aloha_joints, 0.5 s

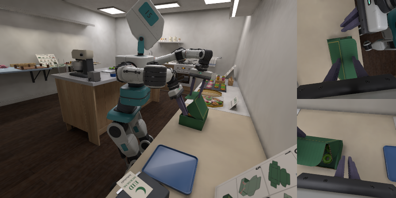R joints 100 47 -100 138 63 -87 109, 419 -170 937, 49 -5 -87, -25 -96 -8, 12. L joints 110 -1 -100 63 117 -94 -43, 472 -40 1018, -9 2 -100, -96 28 9, 46. Torso joints 338. Base. Camera 374 -955 1290, -22 91 -34, 97 25 4
[1.927, -0.025, -1.746, 1.101, 2.040, -1.632, -0.753, 0.36, 1.745, 0.818, -1.750, 2.402, 1.102, -1.517, 1.894, 0.10, 0.338, 0.000, 0.000, 0.000]

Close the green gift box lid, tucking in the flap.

[1.926, -0.024, -1.746, 1.103, 2.039, -1.630, -0.752, 0.36, 1.691, 1.038, -1.642, 1.997, 1.535, -1.198, 1.243, 0.25, 0.338, 0.000, 0.000, 0.000]
